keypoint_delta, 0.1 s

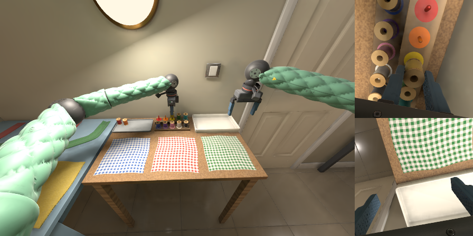R 333 339 519, 0 100 0, -100 0 -4, 110. L -38 437 682, 0 100 0, -3 0 100, 29. Base. Camera 533, 0 58 81, 100 0 0

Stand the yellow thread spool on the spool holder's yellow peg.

R500500500500500500500500500 L500507499500499494500499506
